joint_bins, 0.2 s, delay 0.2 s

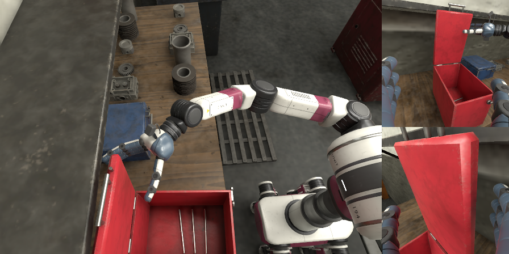R joints 100 18 110 50 111 32 -119, 808 -30 1442, 69 72 -9, 72 -69 4, 126, tips 0 -75 145, 23 74 147, 0 74 147, -23 74 147. L joints 142 101 84 142 -96 -45 122, 420 297 1415, 90 -43 -7, -43 -90 0, 126, tips 0 76 145, 23 -74 147, 0 -74 147, -23 -74 147. Torso joints 292. Camera 640 167 2014, 0 -50 -87, -100 7 -4

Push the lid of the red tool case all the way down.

134 137 118 147 123 130 155 255 128 128 128 128 128 128 128 128 128 128 128 128 128 129 128 128 129 128 127 255 128 128 128 128 128 128 128 128 128 128 128 128 128
